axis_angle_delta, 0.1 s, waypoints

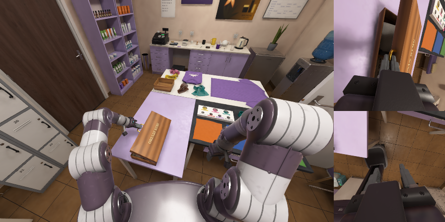R 261 -285 1048, 0 0 -100, 3 -100 0, 56. L 574 179 953, 23 -57 -79, -29 -82 50, 8. Base. Camera 23 -5 1673, 70 -4 -71, -6 -100 0

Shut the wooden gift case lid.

right position: 0.0 -0.1 0.0
left position: 0.3 0.7 -1.4; rotation: 0.80 -0.60 -0.09 1.3; gripper: 0.7
base: 0.0 0.0 0.0
